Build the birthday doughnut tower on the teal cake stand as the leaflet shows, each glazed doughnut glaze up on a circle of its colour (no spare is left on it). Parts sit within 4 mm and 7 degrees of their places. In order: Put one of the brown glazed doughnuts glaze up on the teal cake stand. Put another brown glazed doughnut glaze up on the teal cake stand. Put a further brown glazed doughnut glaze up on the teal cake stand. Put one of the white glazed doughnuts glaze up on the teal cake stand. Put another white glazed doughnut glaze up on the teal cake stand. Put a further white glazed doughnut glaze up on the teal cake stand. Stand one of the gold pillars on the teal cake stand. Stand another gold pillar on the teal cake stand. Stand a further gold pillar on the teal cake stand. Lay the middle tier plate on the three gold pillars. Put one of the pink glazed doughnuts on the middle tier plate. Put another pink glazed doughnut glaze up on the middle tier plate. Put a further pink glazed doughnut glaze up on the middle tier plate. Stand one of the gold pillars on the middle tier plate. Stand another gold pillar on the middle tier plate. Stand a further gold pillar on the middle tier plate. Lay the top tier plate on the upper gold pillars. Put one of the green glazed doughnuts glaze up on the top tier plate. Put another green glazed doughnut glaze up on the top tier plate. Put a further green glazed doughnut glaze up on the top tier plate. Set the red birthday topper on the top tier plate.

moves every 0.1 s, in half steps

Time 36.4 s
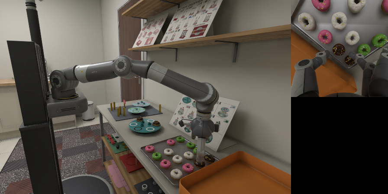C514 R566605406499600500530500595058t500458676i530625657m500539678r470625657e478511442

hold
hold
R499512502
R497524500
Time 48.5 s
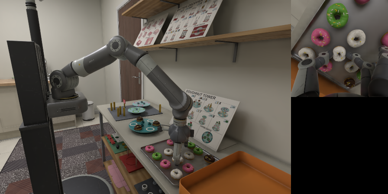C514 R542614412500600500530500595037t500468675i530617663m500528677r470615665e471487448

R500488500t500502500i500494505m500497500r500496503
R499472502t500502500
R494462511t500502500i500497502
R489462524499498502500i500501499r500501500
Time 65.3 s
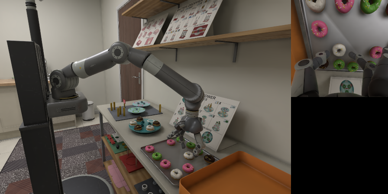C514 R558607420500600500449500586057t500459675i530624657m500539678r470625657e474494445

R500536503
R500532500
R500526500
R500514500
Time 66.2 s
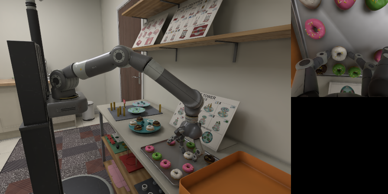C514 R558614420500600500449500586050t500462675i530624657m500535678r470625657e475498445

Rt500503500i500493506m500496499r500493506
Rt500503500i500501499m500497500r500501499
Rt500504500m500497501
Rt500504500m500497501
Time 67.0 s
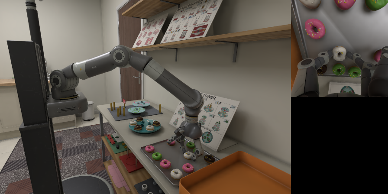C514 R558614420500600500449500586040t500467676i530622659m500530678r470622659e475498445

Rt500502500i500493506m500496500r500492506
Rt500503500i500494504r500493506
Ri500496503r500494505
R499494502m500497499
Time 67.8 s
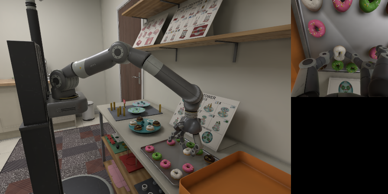C514 R557608422501600500449501586034t500469676i530613666m500526678r470616664e473492446

R469470570502506501500i500505496r500504497
R462474589499508502500i500504497r500503497
R457480595499510502500i500503497
R456484597502512501500i500503498m500500501r500502498
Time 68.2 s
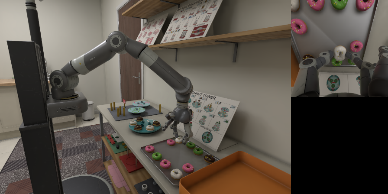C514 R550602437501600499453501588033t500470676i530618662m500526678r470619662e468479457

R456486597502512501500i500503498
R456488597499510502500r500507494
R456490600499510502500m500499499
R456492600502512501500m500498499e470464558
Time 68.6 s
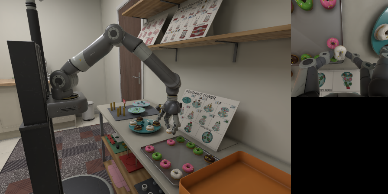C514 R539599462501600499462501593034t500470676i530621660m500527679r470618662e462469469

R456492597502512501500
R454494599500510503500i500500499
R454496599500510503500
R457498598502510501500i500501499r500504496
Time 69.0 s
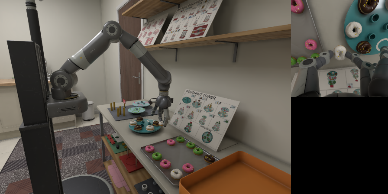C514 R530597481500600500470500595034t500470676i530621660m500527678r470619662e456463481

R457498598500510500500
R454500599500510500500
R454502599502510501500
R457506595502510501500
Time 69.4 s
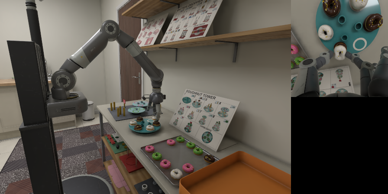C514 R519596506500600500478500598034t500470676i530622659m500527678r470617663e449460492

R459512589499508502500e474498553
R468516574500506500500r500506495
R479520550
R490516523
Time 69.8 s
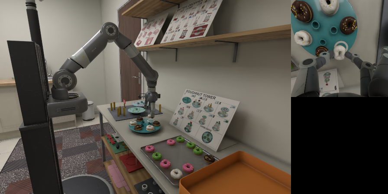C514 R513599521500600500483500599033t500470676i530622659m500527678r470619662e446461501

R497508508
hold
hold
hold
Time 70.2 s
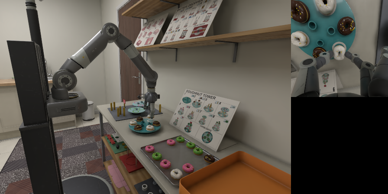C514 R512600523500600500483500599033t500470676i530622659m500526678r470623659e446461501

R498516499
R498530499
R500536500
R500532500
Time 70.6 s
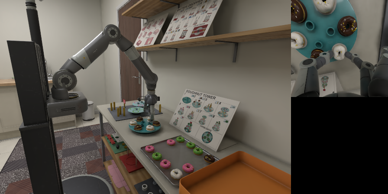C514 R512605523500600500483500599033t500470676i530622659m500526678r470623658e449464502

R500518500
hold
hold
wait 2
Rt500498500i500501499m500503500
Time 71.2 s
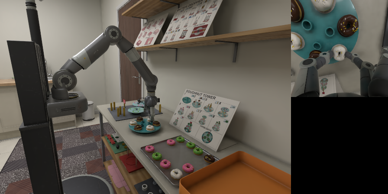C514 R512607523500600500483500599033t500470676i530622659m500526678r470623658e450465502

Rt500493500i500502499m500509500r500501499
Rt500489500i500502498m500512500
Rm500510500r500501498
Ri500501499r500502498
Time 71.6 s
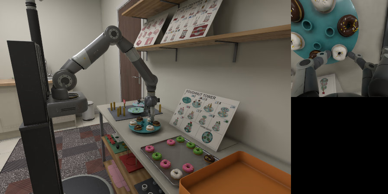C514 R512607523500600500483500599054t500460676i530624657m500538678r470622660e450465502

Rr500503497
Rr500503497
R500500500r500505496
R500488500
R497474500r500504497
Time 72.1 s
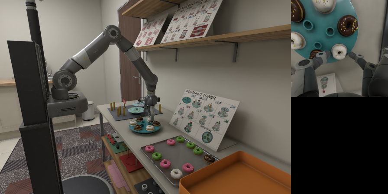C514 R512605523500600500483500599057t500459676i530625657m500539678r470625657e449464502

R489464504500502500500r500501499
R478460516
R456460531
R436462544
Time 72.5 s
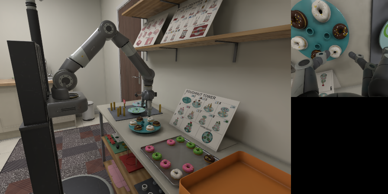C514 R505596527500600500484500599057t500459676i530625657m500539678r470623659e442458502

R424468553499502502500
R420474555
R419480556499502502500
R419482556500502500500
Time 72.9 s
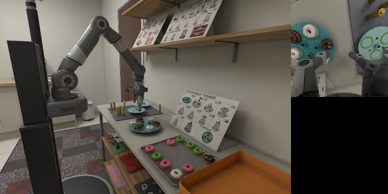C514 R487590540500600500486500599057t500459676i530625657m500539678r470623659e430451504

R418484558500502500500e442478513
R416488556499502502500e443482514
R416492556499504502500
R419496556
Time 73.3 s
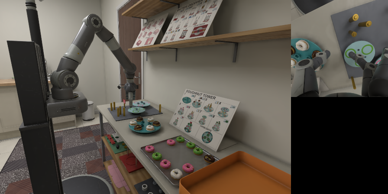C514 R468587552500600500488501599057t500459676i530625657m500539678r470623659e418447508

R423500554
R431508547
R452516533502502501500
R474520518
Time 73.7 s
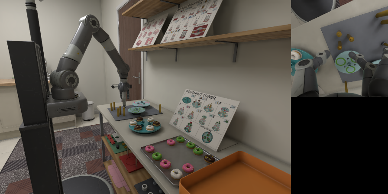C514 R456589561500600500489500599057t500459676i530625657m500539678r470623659e412447511

R490514507
hold
hold
hold
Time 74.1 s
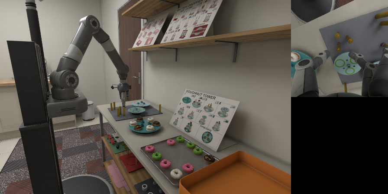C514 R455590562500600500489500599057t500459676i530625657m500539678r470623659e412448512

R500516497t500508500m500492500
R498532496500498500500t500502500i500499501m500497500r500502498
R498546496t500503499i500495505m500495499r500499501
R500550497t500505500i500501500m500495500r500502498
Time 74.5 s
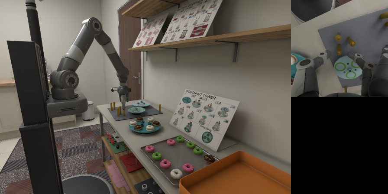C514 R454595561500600500488500599049t500462676i530624658m500535678r470622659e414450515

R501546498t500505500i500501499
R501536498
R500520500t500504500m500497500
Ri500501499m500496499r500502498
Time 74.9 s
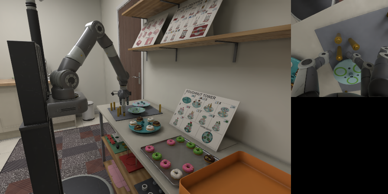C514 R455603561500600500488500599039t500468676i530622660m500530678r470622660e418454519

Ri500503497m500499500r500503497
Rt500502500i500502498m500496499r500502498
Rt500503500i500503497m500497500r500504497
Rt500511500m500489500
Rt500511501m500490501
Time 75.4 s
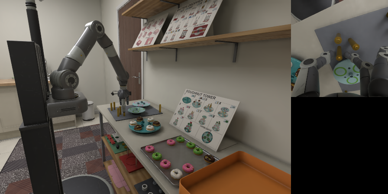C514 R455603561500600500488500599025t500474676i530621661m500522678r470624658e418454519

Rt500511500i500504496m500489500
Rt500502499m500498499
Rt500504498i500502498m500493497r500497503
Rt500507497i500498501m500487495r500493506
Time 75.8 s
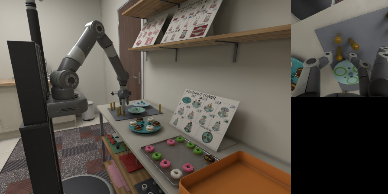C514 R455603561500600500488500599015t500479675i530620661m500518678r470624657e418454519

Rt500509497i500495504m500486495
Ri500494505r500492506
Rt500509497i500495503r500492506
R500500500i500497502r500492506
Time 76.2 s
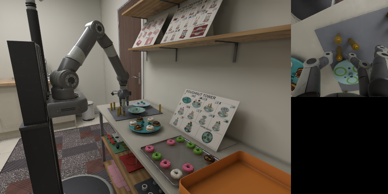C514 R455603561500600500488500599013t500480675i530611668m500516677r470615665e418454519

R500486500i500497502r500492505
R501470498i500494504r500492505
R509458489i500495503r500492505
R518456476r500492505
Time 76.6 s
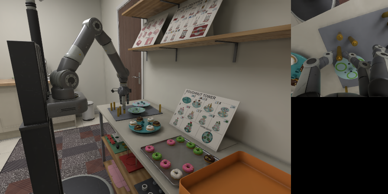C514 R456595560500600500488500599013t500480675i530605672m500516677r470604672e415450515

R539458457
R557460436i500497501
R566466424502500501500e508478451
R568474421i500496502
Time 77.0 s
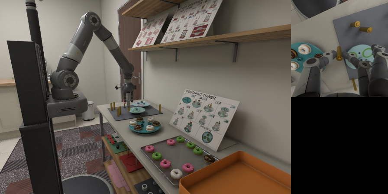C514 R468587545500600501488498599013t500480675i530602673m500516677r470600675e417445505

R568480421502500501500i500495502
R569484420
R571486418503502500500i500496502
R569490420i500497501
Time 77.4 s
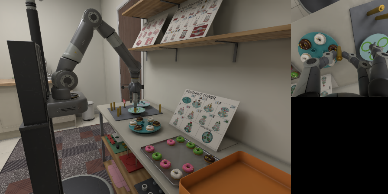C514 R482583530499600503488497599013t500480675i530597675m500516677r470600675e422444496

R569498424
R565508429500500500500
R546518447
R528528466
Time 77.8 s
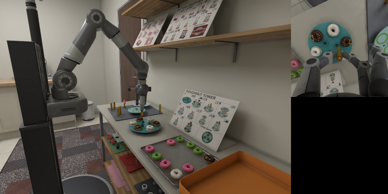C514 R495585514499600504489496599013t500480675i530595676m500516677r470600675e429446491

R514534485
R502532497
R500520500
hold
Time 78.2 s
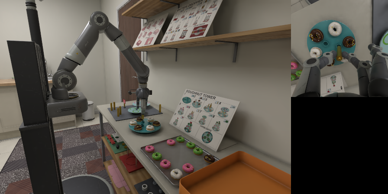C514 R497590513499600504488496599013t500480675i530595676m500516677r470600675e434448492

hold
R500510500
R498518499
R500520497
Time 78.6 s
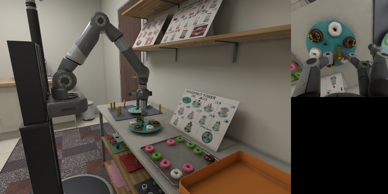C514 R496592513499600504489496599013t500480675i530595676m500516677r470600675e435449492

R501516498
R500514500e500504507
R500514500
hold
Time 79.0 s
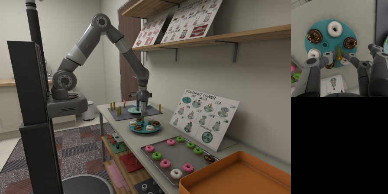C514 R497595512499600504489496599013t500480675i530595676m500516677r470600675e436451494

R500504500
hold
hold
R500508500
R500512500
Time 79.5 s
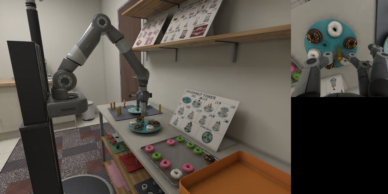C514 R497595512499600504489496599013t500480675i530595676m500516677r470600675e436451494

R500514500
R500512500
R500508500
hold
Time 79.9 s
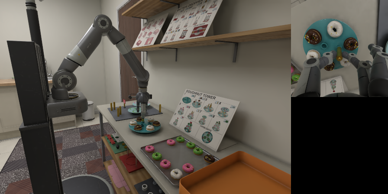C514 R497597512499600504488496599013t500480675i530595676m500516677r470600675e438452494

hold
Rt500506498m500490497
Rt500502499m500497499
Rt500499500m500501500
Rt500498500m500502500
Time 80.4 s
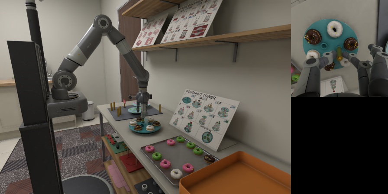C514 R497597513499600504489496599016t500479675i530595676m500518678r470600675e438452494

Rt500497500m500503500
Rt500495500m500504500
Rt500491500i500514493m500509500r500512493
R500504500t500493500i500517491r500515491
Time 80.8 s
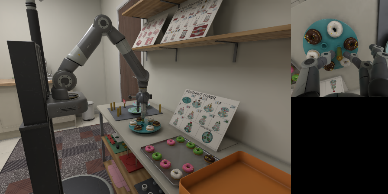C514 R497597513499600504489496599024t500474675i530597675m500522678r470602674e438452494

Ri500521488m500506500r500513491
Ri500516489r500508494
R500498500i500512490r500505496
R500484500i500506495m500501500r500507494
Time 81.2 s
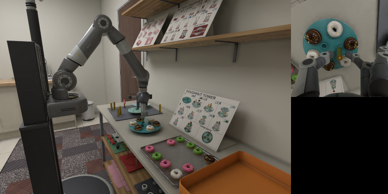C514 R497597513499600504489496599035t500470675i530619662m500528678r470614666e438452494

R497470500
R495460504i500505496
R488456509500498500500i500504497r500506495
R468462528500492500500
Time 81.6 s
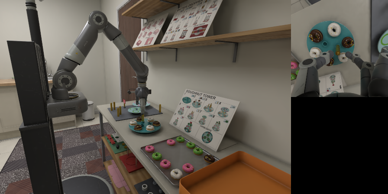C514 R495588514500600504487496599035t500470675i530623658m500528678r470614666e432448492

R443472547499486502500r500506495
R428480561497482500500
R422488566497480500500r500505496
R419494569497480500500
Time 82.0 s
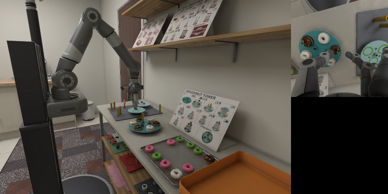C514 R481583526499600503475497597035t500470675i530624657m500529678r470616665e421443493

R418498571497478500500r500505496
R417502568499478502500r500505496
R419504569500478500500r500505496
R419508569498478499500r500505496
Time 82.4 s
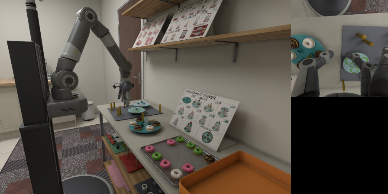C514 R460583543500600501457499590035t500470675i530625657m500529678r470622659e414441497

R417514568498478499500e469500527
R423520564499480502500
R433522557499484502500
R455524539500490500500r500502498
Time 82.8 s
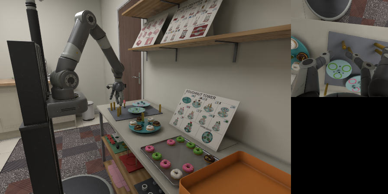C514 R445587556500600499445501584035t500470675i530625657m500529678r470623659e409443504

R473526522
R488516509502498501500
hold
hold
